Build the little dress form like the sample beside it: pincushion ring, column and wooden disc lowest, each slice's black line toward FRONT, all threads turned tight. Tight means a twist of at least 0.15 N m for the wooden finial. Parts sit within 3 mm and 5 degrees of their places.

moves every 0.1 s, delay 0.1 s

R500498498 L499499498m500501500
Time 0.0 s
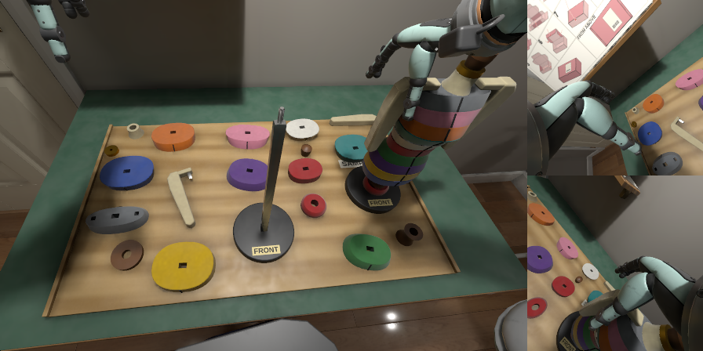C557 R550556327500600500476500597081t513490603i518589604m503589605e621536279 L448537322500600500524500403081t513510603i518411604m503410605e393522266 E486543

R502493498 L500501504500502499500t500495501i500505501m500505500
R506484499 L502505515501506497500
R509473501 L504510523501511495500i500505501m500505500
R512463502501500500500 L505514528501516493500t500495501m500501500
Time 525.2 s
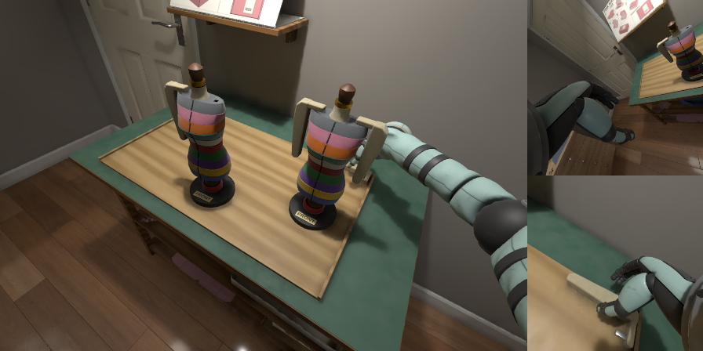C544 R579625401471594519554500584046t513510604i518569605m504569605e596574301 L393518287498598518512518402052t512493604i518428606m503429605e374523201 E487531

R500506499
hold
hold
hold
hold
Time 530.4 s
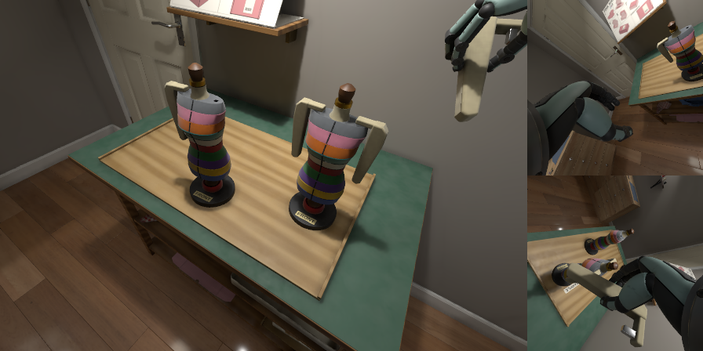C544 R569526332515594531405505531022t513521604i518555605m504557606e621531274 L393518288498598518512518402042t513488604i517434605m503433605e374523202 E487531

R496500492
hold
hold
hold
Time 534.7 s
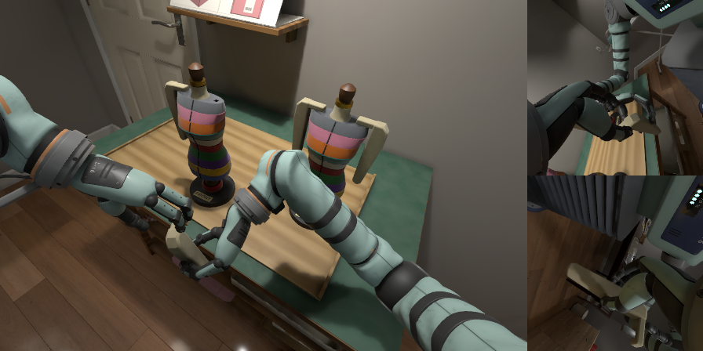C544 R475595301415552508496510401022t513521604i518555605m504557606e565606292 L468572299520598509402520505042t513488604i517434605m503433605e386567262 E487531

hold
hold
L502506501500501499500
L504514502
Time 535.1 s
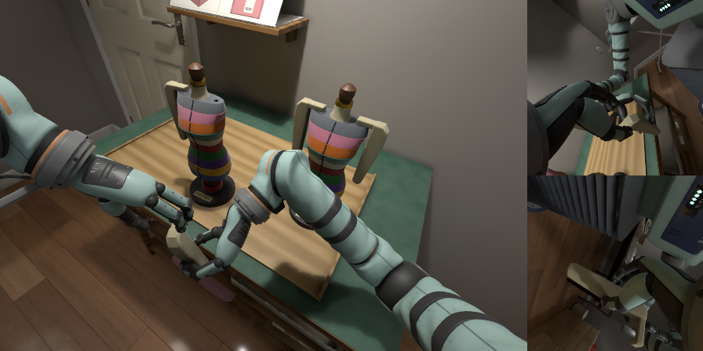C544 R475595301415552508496510401022t513521604i518555605m504557605e565606292 L469572299521597509402520506042t513488604i517434605m503433605e386568262 E487531

L505518502500501499500
L505518501500501499500
L504515501
R501498499 L503511500
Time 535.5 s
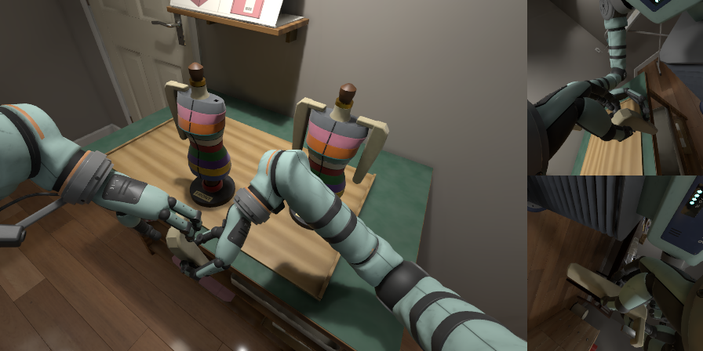C544 R475596301415552508496510401022t513521604i518555605m504557606e565606292 L471580301522597508403522507042t513488604i517434605m503433605e387574261 E487531

L502506499
hold
hold
Rt502516496m500492497
hold
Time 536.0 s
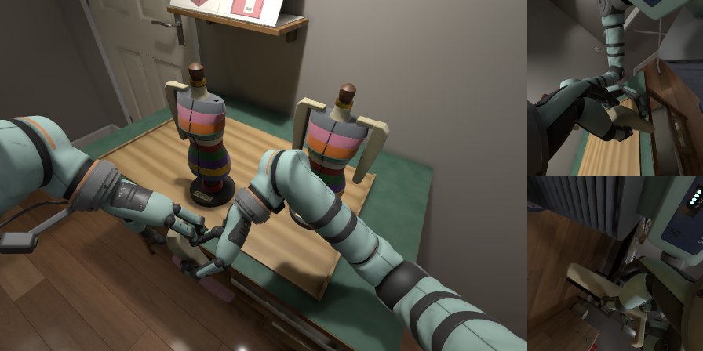C544 R475595301415552508496510401022t513521604i518555605m504557606e565605293 L471583301522597508403522507042t513488604i517434605m503433605e388576261 E487531

hold
L501498500
hold
hold
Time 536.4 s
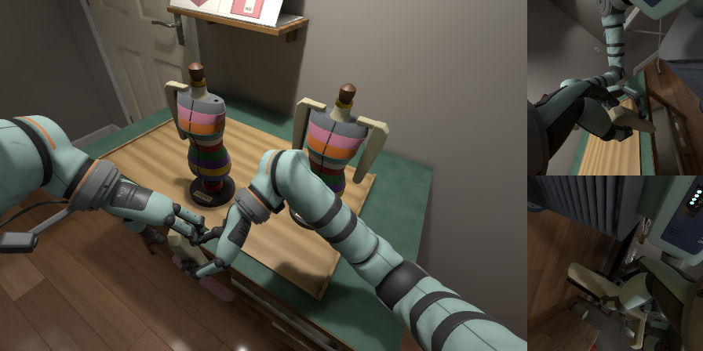C544 R475595301415552508496510401022t514521605i518555605m504556605e565605292 L471583301522597508403522507042t513488604i517434605m503433605e388576261 E487531

hold
L502500500498500501500t500494500i500506500m500505500
L502501501496501502500t500489500i500511500m500511500
Lt500488500i500512500m500512500
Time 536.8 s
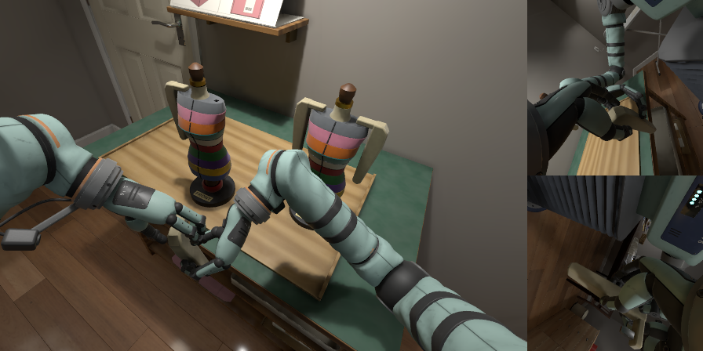C544 R475595301415552508496510401022t514521605i518555605m504556605e565605293 L471583301522597507403521507040t513487604i517435605m503434605e388576262 E487531

Lt500497500i500502500m500501500
L501498499t501486496i500509497m500504498
Lt500497500i500504500m500504500
Lt500503500i500499500m500504500
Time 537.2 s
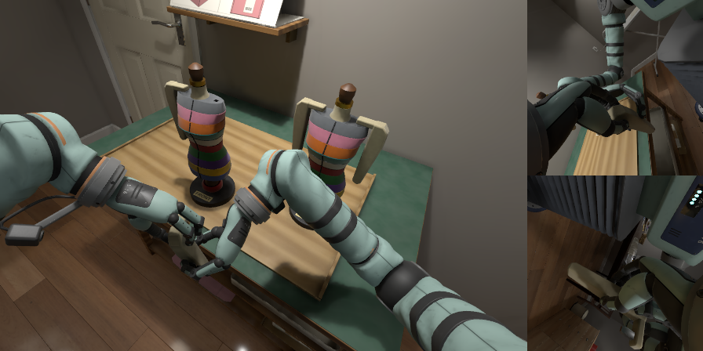C544 R475595301415552508496510401022t514521605i518555605m504556605e565605292 L471584302521598504402520507019t513475604i518445605m503443604e389575262 E487531

Lt500496499i500503499m501500500
Lt502480493i500511496m500503498
Rt500517495m500494497 Lt504469487i499519493m500507497
Lt504469485i499520491m500509496
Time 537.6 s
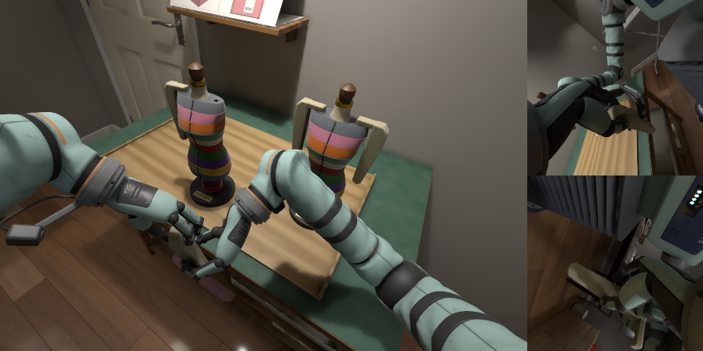C544 R475595301415552508496510401022t514521605i518555605m504556605e565605292 L471583302521598504402520507018t513475604i518445605m504444605e389575262 E487531

Lt504470486i499522491m501511496
Rt500513497i499492498m500495499 Lt503472487m501510496
Rt500504499i500497499m500498500 Lt503473488i500521492
R501498499t500499500i500501500m500501500 Lt503474489i500519493m500508497
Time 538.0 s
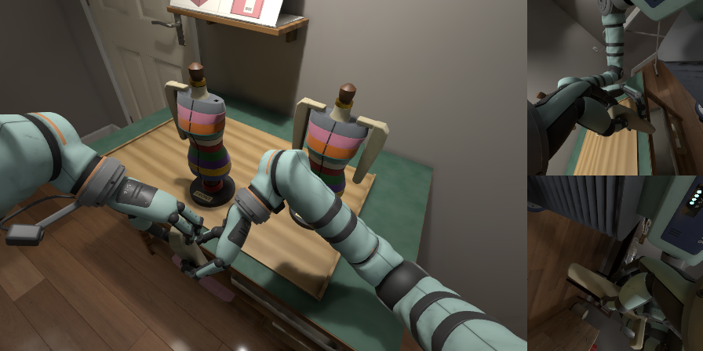C544 R475595301415552508497510401022t514521605i518555605m503556605e565605292 L471583302521598504402520507016t513474604i516446605m504445604e389575262 E487531

Rt500499500i500501500 Lt503476490i500517494
R501498499t500499500i500502500m500502500 Lt502478491i499516494m500507497
R502498499t500498500i500502500m500502500 Lt502480492i500515495m500506498
R503497499t500495500i500507500m500506500 Lt502481493i500514495
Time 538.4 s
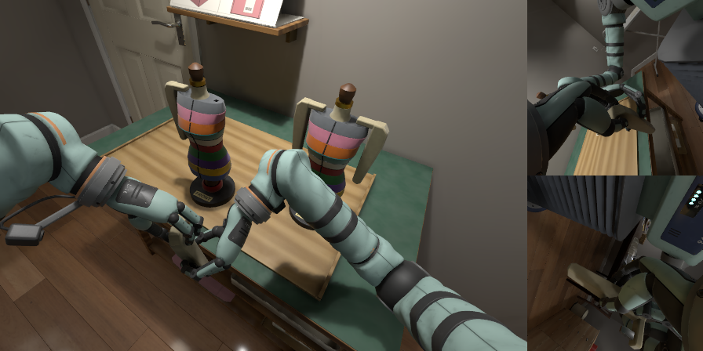C544 R475595301415552508496510401026t514518605i518557605m503558605e566605293 L471583302521598504402520507016t513474604i517445605m503445604e389575262 E487531

R510493498t500490500i500511500m500511500
R519488497t499490500i500512500m500512500e513497500 Lt502482494
R525484497m500508500 Li500513496
R527482497 Lm501505498
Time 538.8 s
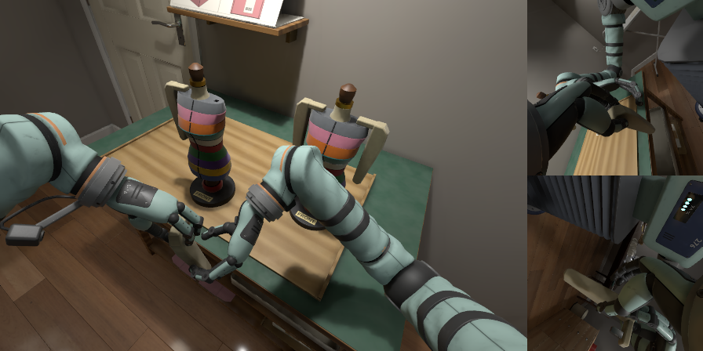C544 R480593301415552508496510401045t513510605i518567606m503568605e569605293 L471584302521598504402520507017t513474604i518446605m503445605e389575262 E487531

R523485497 Li499512496
R516489498
R508493499
hold
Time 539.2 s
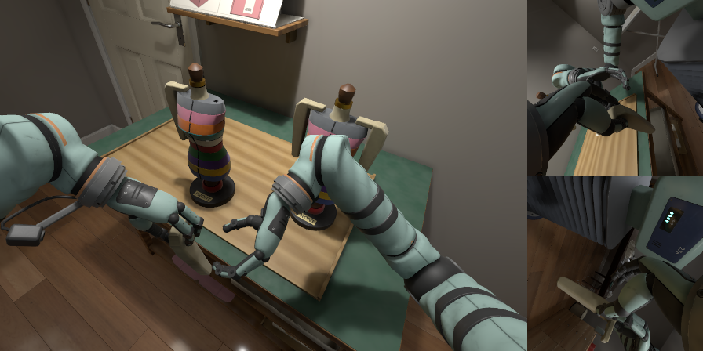C544 R490587300415552508496510401051t513507605i518571605m503571605e577601293 L471584302521598504402520507017t513475604i517446605m504445605e389575262 E487531

R500499499
hold
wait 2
R510500500500504499500
R521501501499509497500 L501498500499499500500
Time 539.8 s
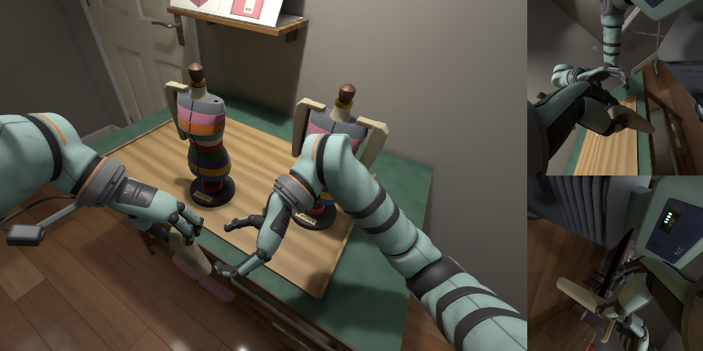C544 R490586300415552508496510401052t513507605i518571605m503571605e578601294 L471584302521598504402520507017t513475604i517445605m504445605e389575262 E487531

R531500502498515495500 L504493506499497501500
R537498503497519494500e536497483 L508487515500495501500
R540495504496521493500e538494481 L512481524500491502500
R540492505495523493500e538489482 L515476532500486502500
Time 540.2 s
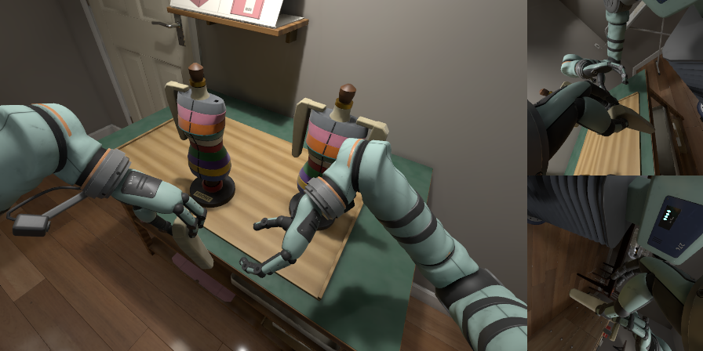C544 R503587302422558524476508403052t513507605i518571605m503571605e591600288 L473581305520598504402520503017t513475604i517445605m504445605e390573265 E487531

R538489505494524493500 L518472538499483503500
R536487505494524494500 L519470541499480503500
R534485505493523494500 L518468543499478503500
R532483505493523495500 L517469543499476503500t502481493i500513496m500506498
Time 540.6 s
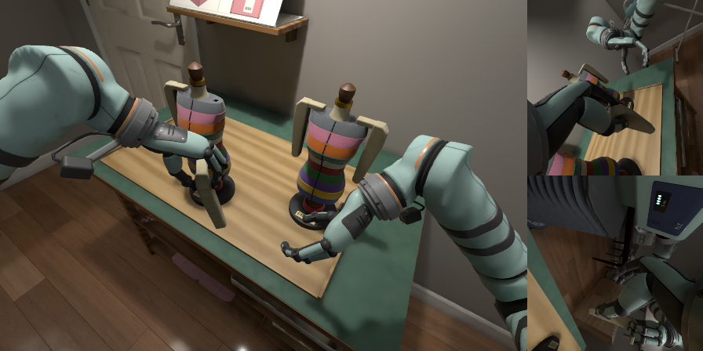C544 R520583305441568544444504417052t513507605i518571605m503571605e608593279 L480570321514599506403515479017t513475604i517445605m504445605e399561276 E487531

R530481506492524496500e525475485 L515472543499476503500
R529479506492524496500e522473487 L512475542498476503500
R527478506492523497500e520471487 L509478541498475503500
R525477507491523498500e518470487 L507481539498475503500
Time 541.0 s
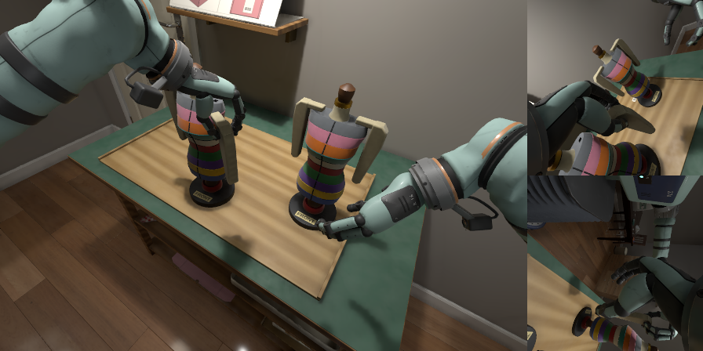C544 R533577308461576551421501439052t513507605i518571605m503571605e620581272 L486560339508600506414510450017t513474604i518445605m504445605e412546284 E487531

R524476507491524498500e515469488 L504483535498477502500
R523475507491524499500 L502486530498478502500
R522474507491524500500 L500491523498481501500
R521474508491524501500 L499494516499485501500
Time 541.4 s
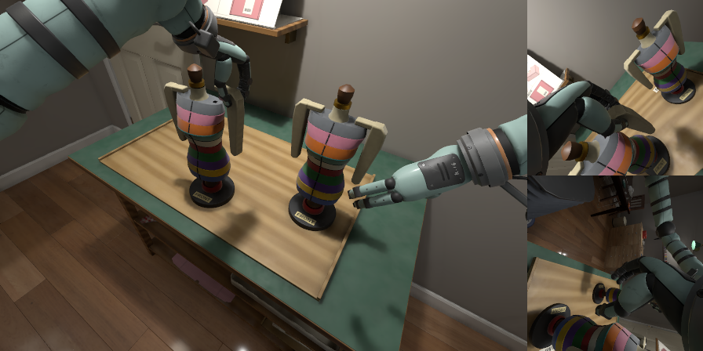C544 R545568311483584551404497472052t513507605i518571605m503571605e627568266 L489553355502600502436503423017t513474604i518446605m504445605e427535287 E487531

R519473508492524502500 L498499509500490501500
R518472508492524502500 L498504504500495500500
R518471508492523503500
R517471508492523504500 L499500499501499500500
